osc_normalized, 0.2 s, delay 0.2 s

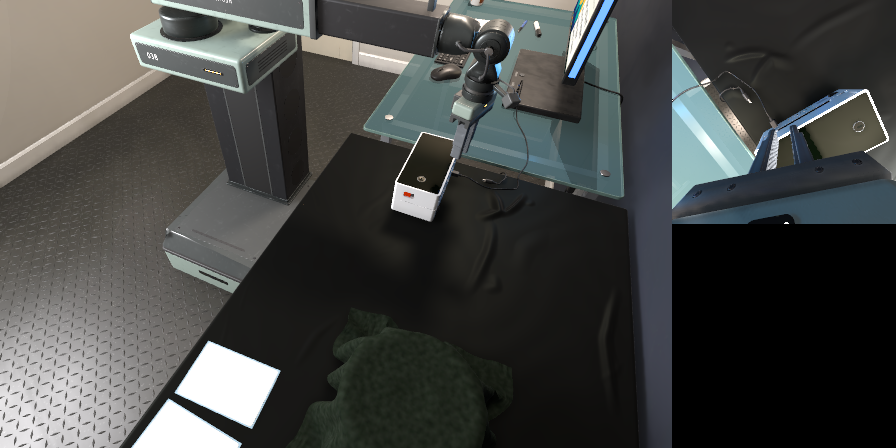R 58 758 105, 0 0 -100, 95 -30 0, 22. Camera 870 798 689, -60 -27 -75, -42 91 1

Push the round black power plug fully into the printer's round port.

[-0.092, 0.193, 0.000, 0.006, -0.014, 0.170, 0.60]
